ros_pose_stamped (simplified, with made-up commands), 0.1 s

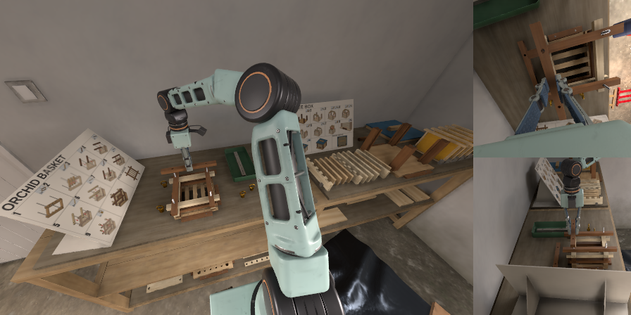R 540 207 170, 0 0 -100, -100 -3 0, 19. Base. Camera 3 116 630, 75 -17 -64, -22 -98 0
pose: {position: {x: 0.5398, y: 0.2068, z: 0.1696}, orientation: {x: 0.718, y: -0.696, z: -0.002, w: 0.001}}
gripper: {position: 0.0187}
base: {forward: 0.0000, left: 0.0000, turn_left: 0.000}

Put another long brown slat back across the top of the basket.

pose: {position: {x: 0.5391, y: 0.2060, z: 0.1651}, orientation: {x: 0.718, y: -0.696, z: -0.002, w: 0.001}}
gripper: {position: 0.0000}
